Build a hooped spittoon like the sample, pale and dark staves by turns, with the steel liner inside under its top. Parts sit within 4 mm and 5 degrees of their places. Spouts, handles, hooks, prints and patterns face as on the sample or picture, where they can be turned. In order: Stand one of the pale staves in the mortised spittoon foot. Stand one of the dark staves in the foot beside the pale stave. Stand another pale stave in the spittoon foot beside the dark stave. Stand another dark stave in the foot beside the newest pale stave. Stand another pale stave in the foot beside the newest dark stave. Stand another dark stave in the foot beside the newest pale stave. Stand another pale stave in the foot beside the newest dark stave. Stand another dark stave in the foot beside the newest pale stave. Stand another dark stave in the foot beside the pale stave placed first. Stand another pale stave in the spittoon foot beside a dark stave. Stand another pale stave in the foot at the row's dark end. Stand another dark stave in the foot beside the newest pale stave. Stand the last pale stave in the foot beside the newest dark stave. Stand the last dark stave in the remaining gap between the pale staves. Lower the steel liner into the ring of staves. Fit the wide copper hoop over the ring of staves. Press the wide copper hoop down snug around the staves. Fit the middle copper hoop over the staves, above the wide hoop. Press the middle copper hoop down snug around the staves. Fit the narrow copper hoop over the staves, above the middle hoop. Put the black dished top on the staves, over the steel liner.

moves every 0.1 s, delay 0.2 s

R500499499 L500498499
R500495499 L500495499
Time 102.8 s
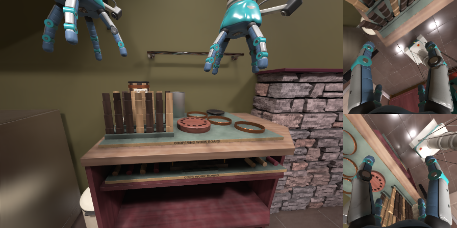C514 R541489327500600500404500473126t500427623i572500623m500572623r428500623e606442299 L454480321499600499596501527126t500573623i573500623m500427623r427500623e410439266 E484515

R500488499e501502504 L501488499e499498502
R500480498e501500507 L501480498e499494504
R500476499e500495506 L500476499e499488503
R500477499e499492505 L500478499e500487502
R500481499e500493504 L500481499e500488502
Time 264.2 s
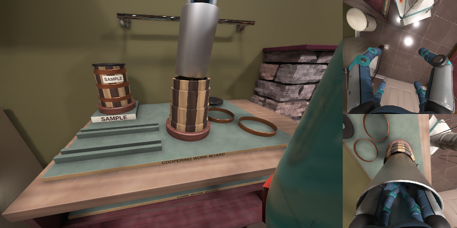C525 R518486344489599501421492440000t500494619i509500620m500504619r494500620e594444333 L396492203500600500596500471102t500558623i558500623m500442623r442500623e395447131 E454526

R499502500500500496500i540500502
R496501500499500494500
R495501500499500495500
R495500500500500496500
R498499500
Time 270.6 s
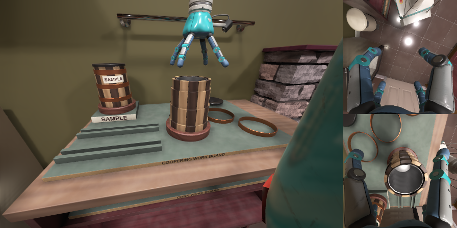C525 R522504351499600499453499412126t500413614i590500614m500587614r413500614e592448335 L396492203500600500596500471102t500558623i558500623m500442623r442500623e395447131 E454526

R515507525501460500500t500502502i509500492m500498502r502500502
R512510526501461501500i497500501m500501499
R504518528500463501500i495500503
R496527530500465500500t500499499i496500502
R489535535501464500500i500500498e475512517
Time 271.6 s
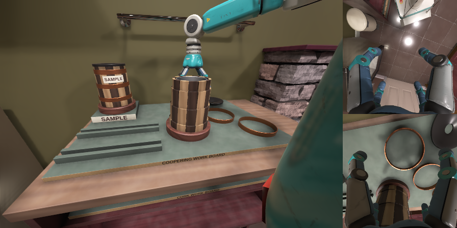C525 R525530386500600499582499443126t500416616i590500612m500584616r416500617e580460344 L396492203500600500596500471102t500558623i558500623m500442623r442500623e395447131 E454526

R506527516501461501500t500498499i497500502m500502499r497500498
R507523511501465501500i498500502
R506517507501473500500
R504511504501482500500i498500501
R502505501500491500500
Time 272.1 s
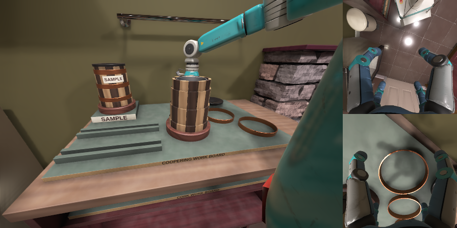C525 R527544395500600500600500505126t500416616i585500616m500584617r417500616e575468347 L396492203500600500596500471102t500558623i558500623m500442623r442500623e395447131 E454526

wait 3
R501498500
hold
hold
R502504499
R504509499
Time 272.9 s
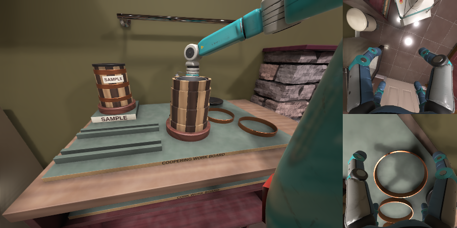C525 R528546395500600500599500513126t500416616i584500616m500584616r416500616e575469347 L396492203500600500596500471102t500558623i558500623m500442623r442500623e395447131 E454526

R505515500
R503519500t500505503i497500502m500495503r503500502
R502517499t500513507i490500507m500487507r511500507
R501512499i490500507
R500506499t500510504i489500505m500488504r511500505
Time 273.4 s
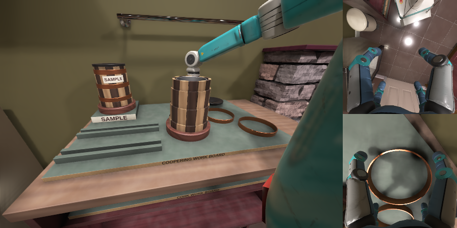C525 R529554395500600500599500513126t500421619i581500618m500580619r419500618e574473347 L396492203500600500596500471102t500558623i558500623m500442623r442500623e395447131 E454526

Rt500496498i497500501m500499500r501500500
Rt500501500i491500503m500491503r508500503
Rt500508503i482500505m500482506r517500505
Rt500512504i476500506m500477506r523500506
R501499499
R501495500e500495500
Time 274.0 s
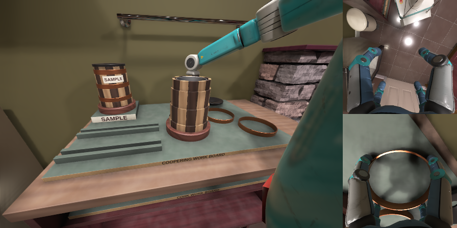C525 R529556395500600500599500513126t500425621i574500622m500573622r426500622e574474347 L396492203500600500596500471102t500558623i558500623m500442623r442500623e395447131 E454526

R501489499
R500478498
R501472494
R503471489
R504476484
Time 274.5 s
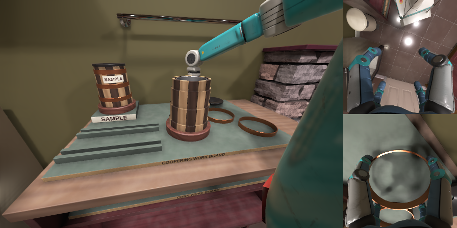C525 R529548394500600500599500513126t500426621i573500622m500572622r426500622e576469346 L396492203500600500596500471102t500558623i558500623m500442623r442500623e395447131 E454526

R503483485
R502489489
R501495494
R501498498
hold
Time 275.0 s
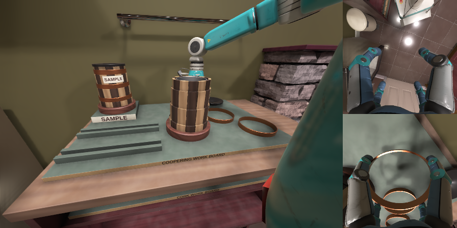C525 R531541388500600500599500513126t500426621i573500622m500572622r426500622e582464344 L396492203500600500596500471102t500558623i558500623m500442623r442500623e395447131 E454526

hold
B500500499
B501500492
B504500478
B507499462
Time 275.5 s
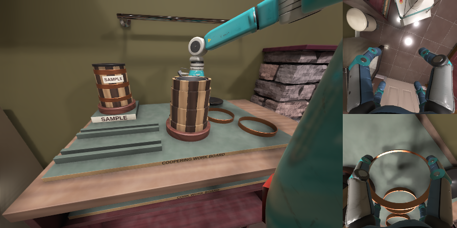C525 R531541388500600500599500513126t500426621i573500622m500572622r426500622e582464344 L396492203500600500596500471102t500558623i558500623m500442623r442500623e395447131 E454526

R502499500 L500499501 B509499448
L500499502 B510497439
R501499500 L500499501 B511496433
B512494433
B513492438
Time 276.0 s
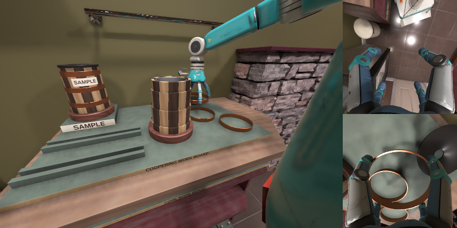C525 R531541388500600500599500513126t500426621i573500622m500572622r426500622e582464344 L396492203500600500596500471102t500558623i558500623m500442623r442500623e395447132 E454526

B512490445
B510488459
B506486472
R499498500 B503485485
R498498499 L501499497 B500484495
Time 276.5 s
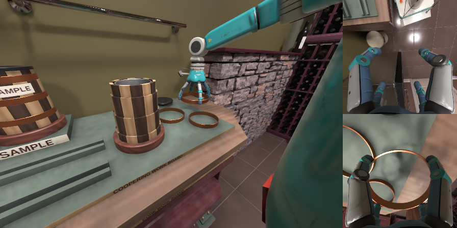C525 R531541388500600500599500513126t500426621i573500622m500572622r426500622e583464344 L396492203500600500596500471102t500558623i558500623m500442623r442500623e395447131 E454526

hold
L502498498
hold
R501498500
Rm500480506
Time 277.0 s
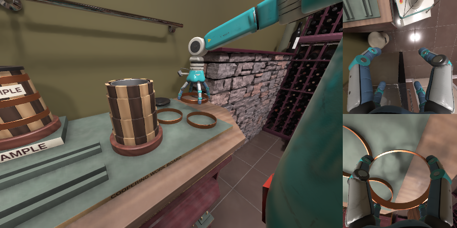C525 R531541388500600500599500513126t500426621i573500622m500572622r426500622e582464344 L396492203500600500596500471102t500558623i558500623m500442623r442500623e395447131 E454526

hold
hold
B500500500 E504500
E523500
E552500
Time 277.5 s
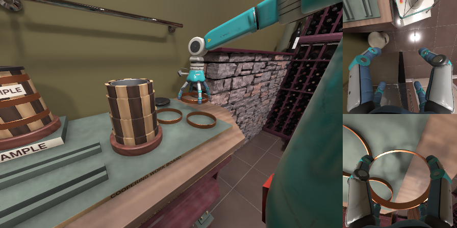C525 R531541388500600500599500513126t500426621i573500622m500573622r426500622e582464344 L396492203500600500596500471102t500558623i558500623m500442623r442500623e394447132 E454526

R502498499 E576500
R503497498 L502498498 E580500
E560500
R500499500
L500499500
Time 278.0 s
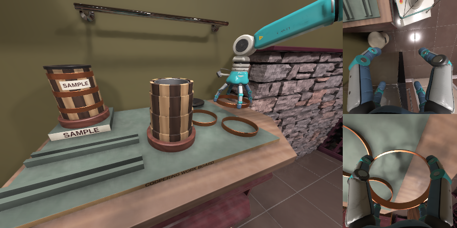C525 R582541369500600500598500480126t500426621i573500622m500573622r426500622e616464311 L394492238500600500581500441102t500558623i558500623m500442623r442500623e369447171 E473526

hold
hold
hold
Rm499481505
hold
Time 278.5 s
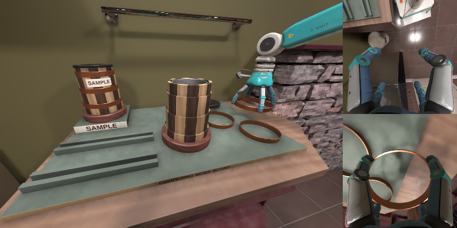C525 R589541365500600500597500475126t500426621i573500622m500573622r426500622e620464305 L394492243500600500578500438102t500558623i558500623m500442623r442500623e367447177 E476526

R499494500 L500498498
R498487500
R495481500
R490477500500499500500 L501499499
R478479500500498500500
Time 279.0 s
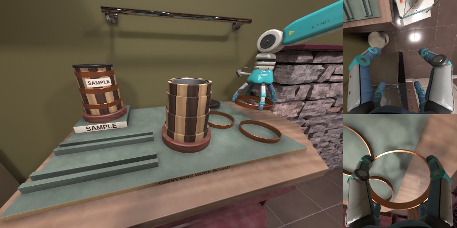C525 R588537365500600500597500475126t500426621i573500622m500573622r426500622e620462305 L394492243500600500578500438102t500558623i558500623m500442623r442500623e367447177 E476526

R463484501500498500500
R449489501500497500500
R440491502500497500500
R435493503500497500500
R435495504
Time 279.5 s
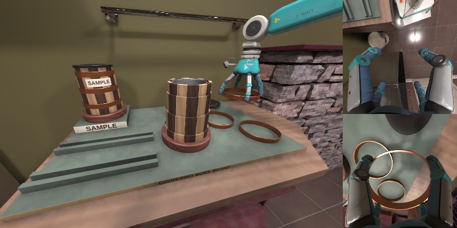C525 R566530366500600500598500479126t500426621i573500622m500573622r426500622e611462312 L394492243500600500578500438102t500558623i558500623m500442623r442500623e367447177 E476526

R434496504e453505523
R434496505e449504520
R435496504e447505516
R434497503501501500500e442504513 L500499499
R435497498501503500500e443503509
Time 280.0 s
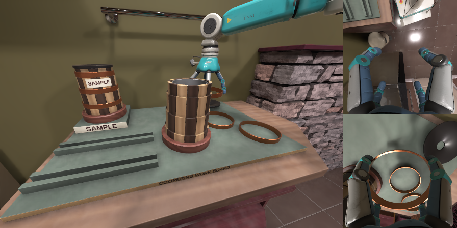C525 R531528370500600499598500481126t500426621i573500622m500573622r426500622e585465324 L394492243500600500578500438102t500558623i558500623m500442623r442500623e367447177 E476526

R436497490501503500500
R439499481501503500500
R440499474501503501500
R445501467500504501500
R448503460500504500500t500511504i478500506m499482505
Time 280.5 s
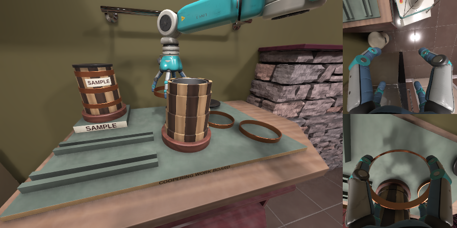C525 R496528364500600500597500475126t500426621i573500622m500573622r426500622e557467325 L394492243500600500578500438102t500558623i558500623m500442623r442500623e367447177 E476526

R454507453500504500500
R459510448500504501500
R465512447500504501500
R468515445500504500500
R470516446500503500500
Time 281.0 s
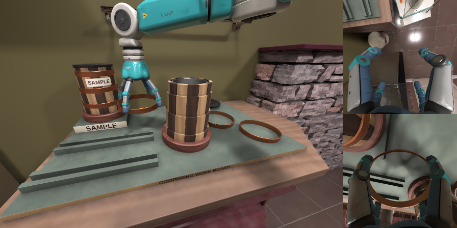C525 R471533339500600500595500468126t500425621i573500622m500573622r427500622e540469322 L394492243500600500578500438102t500558623i558500623m500442623r442500623e367447177 E476526

R472515450500502500500
R476513458m499483505
R481511465500501500500m499483505
R486508475m499483505r521499506
R489506481m499483505
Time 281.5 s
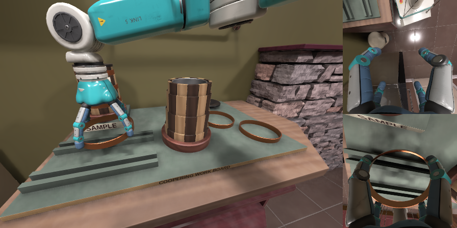C525 R457541315500600500593500464126t500425621i573500622m500573622r427500622e527474315 L394492243500600500578500438102t500558623i558500623m500442623r442500623e367447177 E476526

R492504486m499483505
R494502489500501500500m499483505r522499506
R497501493m499483505
R499499497m499483505
Ri477499506m499483505
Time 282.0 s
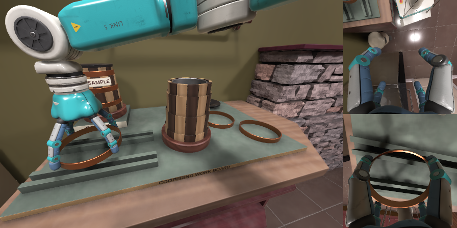C525 R452544308500600500593500463126t500426621i573500622m500573622r426500622e522475312 L394492243500600500578500438102t500558623i558500623m500442623r442500623e367447177 E476526

Ri477499506m499483505
Ri477499506m499483505
Ri477499506m499483505
Ri477499506m499483505r522499506
Ri477499506m498483505r522499506
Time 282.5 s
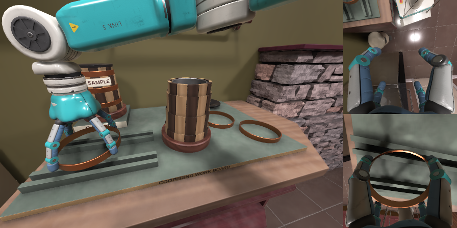C525 R452544308500600500593500463126t500426621i573500622m500573623r426500622e522475312 L394492243500600500578500438102t500558623i558500623m500442623r442500623e367447177 E476526

Ri477499506m498483505r522499506
Ri477499506m498483505
Rt499512504i476499506m498482505r523499506
R500501499t500521505i462499505m498468505r537499505
R500505499t500524505i458499505m498464505r541499505
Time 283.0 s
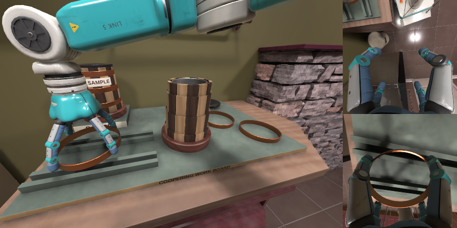C525 R452544308500600500593500463126t500426622i573500622m500573623r426500622e522475312 L394492243500600500578500438102t500558623i558500623m500442623r442500623e367447177 E476526

R500508499i458499505m498464505r541499505
R501509499i459499505m498465505r540499505
R501509499i459499505m498466505r540499505 L503501501500501500500
R500509499t500519505i463499505m498469505r535499505 L506505505500503500500
R500505500t500509503i484500505m499486504r516500505 L510513512500507500500
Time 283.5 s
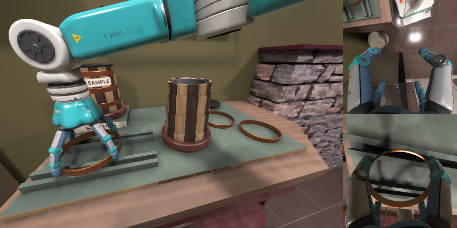C525 R452549308500600500593500463126t500426622i573500622m500572623r427500622e521478311 L395492244500600500578500437102t500558623i558500623m500442623r442500623e367447178 E476526

R501502500t500499500i501500500m500500501r500500501 L516521518500511500500
Rt500498500i502500500m500501500r499500500 L522529526500515500500
Rt500498500i502500500m500502500r498500500 L527535532500518500500
R500496500t500497499i503500499m500502499r498500499 L530538535500520500500
R500488500t500494496i506500496m500506496r495500496 L531539535501521500500e503525554
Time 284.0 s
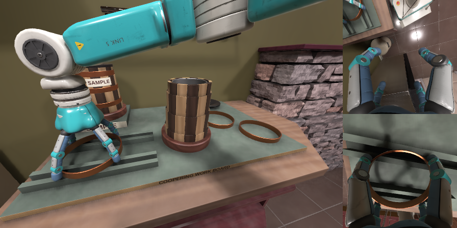C525 R452551308500600500593500463126t500423621i576500621m500575622r423500621e521479311 L404505255500600500562500421102t500558623i558500623m500442623r442500623e364455196 E476526

R501480500t500496497i504500497r496500497 L531540535501521500500
R503475500t500503501i497500501m500498501r503500501 L531540535501521500500
R509480501t500517505i488500504m500489504r511500504 L531539534500520501500
R517490504t500515505 L529537533501519501500
R529497508t500509502i491500502m500490502r509500502 L525532528501517500500
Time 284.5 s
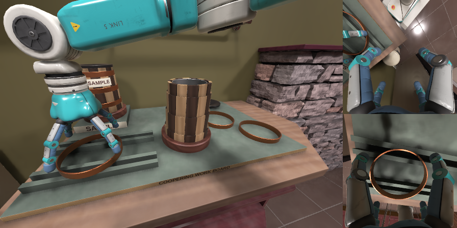C525 R454542308500600500593500463126t500425621i576500621m500576621r424500621e524474313 L421528275500600499527500404102t500558623i558500623m500442623r442500623e369470225 E476526

R539501512i488500501m500487501r513500501 L520525522501514500500
R544503513i493500500m500489500r512500500 L516519517501511500500
R543504512t500501500i495500500m500495500r506500500 L512514513500508500500
R534503509t500509500i496500500m500497500r503500500 L508510509500505500500
R523501506t500504502i491500501m500492501r508500501 L506507506501504500500
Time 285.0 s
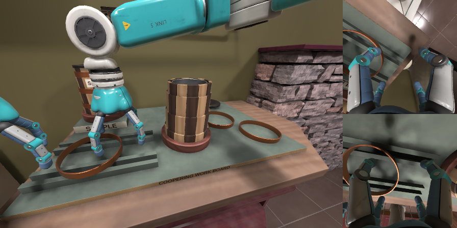C525 R473543314500600501593500463111t500434623i561500623m500559623r441500623e542472322 L431542287500600500502500400102t500558623i558500623m500442623r442500623e378480238 E476526

R511499503t500498500i499500500m500499500r501500500 L504503503
Rt500503500i499500500 L501500501500501500500
Rt500510500i487500500m500488500r512500500
R500499499t500502500i501500500m500501500r499500500
Rt500500499
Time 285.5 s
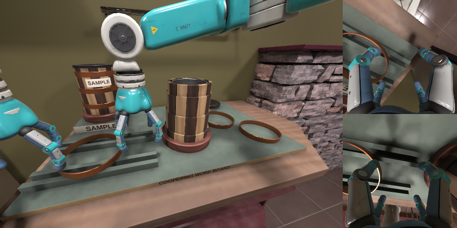C525 R480544316500600500593500463099t500442624i555500624m500555624r445500623e548472324 L432544289500600500498500400102t500558623i558500623m500442623r442500623e380481240 E476526

Rm500507499
hold
hold
hold
R500504499 L499504495
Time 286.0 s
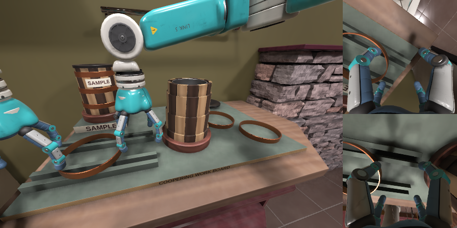C525 R480544316500600500593500463102t500442623i558500624m500557623r443500623e548472324 L432544289500600500498500400102t500558623i558500623m500442623r442500623e380481240 E476526

R500510498 L497510492
R500513498 L497512493
R500511499 L499511497
R500506498 L502507501
R498502496 L504502503
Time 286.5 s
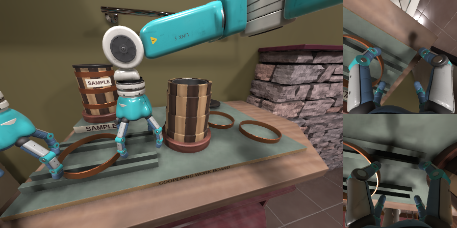C525 R479549316500600500593500463102t500442623i558500623m500558623r443500623e547475324 L431549287500600500499500400102t500558623i558500623m500442623r442500623e379484239 E476526

R497500495 L505499503
R497499495 L504499503
L504498503
hold
Rt500497500 Li503500500
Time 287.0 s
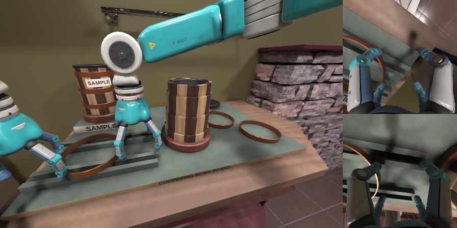C525 R479550315501600501592500462100t500444623i558500623m500558623r443500623e546476323 L433550288500600500498500400102t500558623i556500623m500443623r442500623e380485240 E476526

Li504500500
R498498495 L502497502m500499500
R498493495t500496500 L502493502i504500499
R498486495499498501500 L503485502i504500499
R500473496500498502500t500495500 L505472503502500499500i505500499
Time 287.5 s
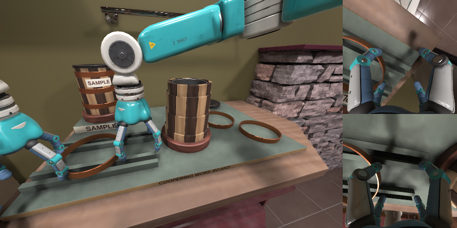C525 R479549315501600501592500461100t500444623i558500623m500558623r443500623e546475323 L433549288500600499498499400102t500558623i556500624m500443623r442500623e380484240 E476526

R502462496500499503500 L506460504502501498500
R503453496500500503500 L507451505502502498500i506500499
R504449496501500503500t500494499 L508448506502502498500
R505448496501500504500 L508446506503502497500i506500499
R506448495501499504500 L509446506503502497500m500498499
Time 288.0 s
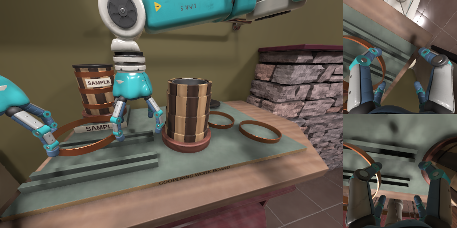C525 R481530315497600502591504458100t500444624i558500623m500558623r443500623e552464324 L434530289501600501496501400101t500558623i556500623m500443623r442500623e380474241 E476526

R509449497501499504500t500494499 L512448507503502497500i506500499
R514451499501500505500t500494499 L517450510503502497500
R523458502501500505500 L526456514502503497500i507500499m500497500
R531467505501500505500t500493498 L535465516502503497500
R539477509502500505500e548487494 L543475519503503497500i507500498
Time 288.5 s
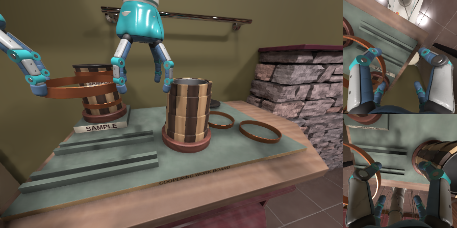C525 R489506317490599506588511454101t500443624i558500623m500558623r443500623e565452324 L441505293506600505491505401101t500558623i557500623m500443623r442500623e384462245 E476526

R543486511502500505500 L547485522503503497500
R545494512502500504500 L549493522503503496500i507500498
R546498513502500504500 L551497523503503496500m500496499
R546500513502500504500 L551498523503503497500i506500499
R546500513502499504500 L551499522503503497500m500495499
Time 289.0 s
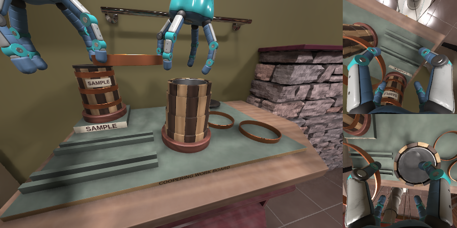C525 R513501325483598510584520449102t500442623i558500623m500558623r443500623e593449318 L463499304511599508485509402100t500558623i558500623m500444623r442500623e401459258 E476526

R545500513502499504500 L550500521503503497500m500494499
R542502512502500503500t500494500 L547502520503503497500
R534508509502499502500 L540507517i505500500
R525514506502499502500 L531513513502502498500i504500500m500493499
R513515502 L520514508
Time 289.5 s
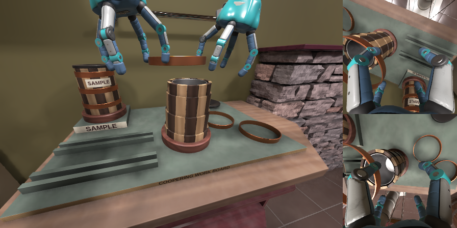C525 R536503333478596515580526446102t500442623i558500623m500558623r443500623e617451305 L486501315515598510481512403100t500558623i559500623m500444623r442500623e421460267 E476526

R504514499 L511512504m500492499
R499507497500497501500 L506506501
Rt500494499 Li503500499
Lm500492499
L504498500m500492499
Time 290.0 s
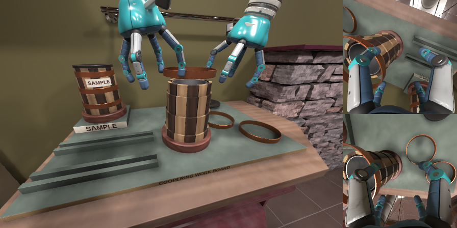C525 R541509334477596515579528445102t500442624i558500623m500558623r443500623e621452301 L491507317516598511480514403101t500558623i559500623m500443623r442500623e426463268 E476526

Li503500500m500492499
Lm500492499
Rt500494498 L504498500m500492499
R496498497
hold
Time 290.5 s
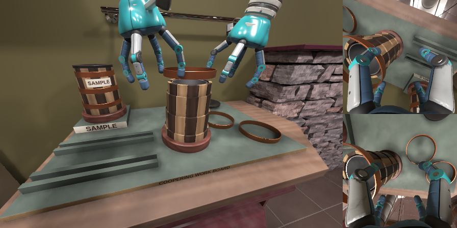C525 R541509334477596515579528445101t500443623i558500623m500558623r443500623e621452301 L491507317515598511480514403102t500558623i558500623m500442623r442500623e426463268 E476526

hold
R497502496 L505502500m500492498
R497507496 L505507499500501498500
R497512496 L505512499
R497515496t500493500 L504515500
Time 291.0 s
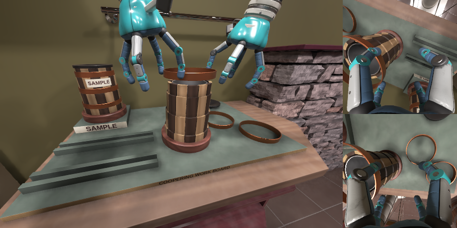C525 R541511334477596516579528445101t500443623i558500623m500558623r443500623e621453302 L491509317516598510481513403102t500558623i558500624m500442623r442500623e425464268 E476526

R497516496500497500500e496503504 L505516500
R497516496 L505515500i504500499
R496513496t500493499 L504513500
R496510496 L504509500
R496505496 L505504499
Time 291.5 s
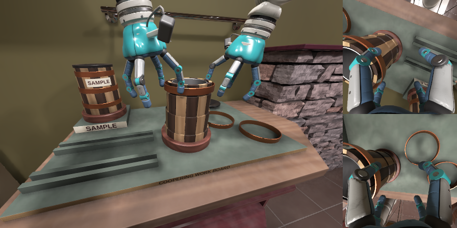C525 R542519334477596515579527445101t500443623i558500623m500558623r443500623e620455303 L491517317516598510481513403103t500558623i557500623m500442623r442500623e425469268 E476526

R496500496500496500500
Li504500499m500493499
hold
R495499497 L504498500
R495502497 L504502500
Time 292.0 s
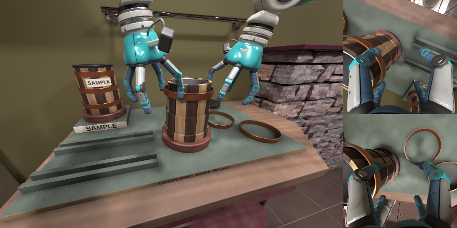C525 R542521334478596515579527445101t500443623i558500623m500558623r443500623e620455303 L491519317516598510481513403103t500558623i557500623m500442623r442500623e425470268 E476526

R496507496t500492498 L505506500i504500499m500494499
R496513496 L505512500
R496516496 L505516500
R496514496 L505514500
R496510496 L505509500i504500499
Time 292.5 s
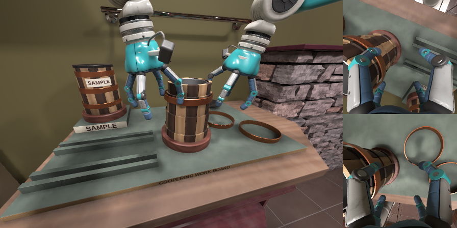C525 R542526334478596515579527445102t500442623i558500623m500558623r443500623e620458304 L491524317516598510481513403102t500558623i558500623m500442623r442500623e425473268 E476526

R496505496 L504503500
hold
Rt500493499
L505498500i504500500
Lm500494498
